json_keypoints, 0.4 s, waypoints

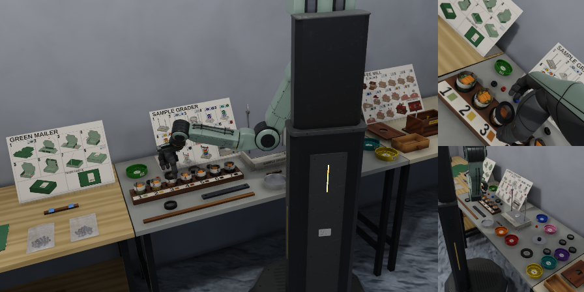R 194 588 94, 1 0 -100, 89 46 1, 81, tips 20 6 148, 30 106 150, 8 106 149, -13 49 80. Base. Camera -1434 398 957, 91 -2 -42, -5 -100 -6
{"arm": {"points": [193.2, 587.6, 213.9, 149.2, 564.5, 93.6, 238.7, 611.4, 94.2], "thumb": [19.7, 5.7, 148.2], "index": [30.3, 106.1, 149.7], "middle": [7.8, 105.6, 149.5], "ring": [-13.3, 48.5, 79.5]}, "base": [0.0, 0.0, 0.000]}

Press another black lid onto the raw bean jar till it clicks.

{"arm": {"points": [140.4, 586.7, 234.3, 99.4, 556.9, 114.4, 181.0, 616.6, 114.3], "thumb": [19.8, 5.8, 148.2], "index": [30.8, 105.8, 149.7], "middle": [7.8, 105.8, 149.5], "ring": [-13.3, 48.5, 79.6]}}
